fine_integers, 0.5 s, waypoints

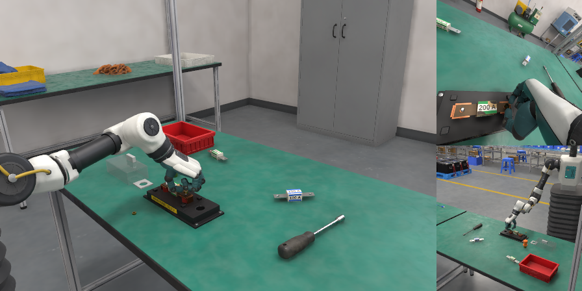R 475 -412 50, 3 11 -99, 69 -72 -6, 3, tips 17 34 107, 18 60 108, 7 43 74, -10 40 66, -22 39 60. Base. Camera -220 -972 513, 79 51 -35, 53 -85 -4
47494,-41219,4967,-28270,-11326,-1060,311,1720,3368,10669,1821,6036,10768,667,4322,7392,-992,3990,6569,-2157,3914,5959,0,0,0

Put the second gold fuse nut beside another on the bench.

47518,-41019,4447,-30225,-4005,-609,337,1727,3345,10695,1742,6035,10741,661,4329,7355,-994,3996,6537,-2139,3915,5966,1,-2,0
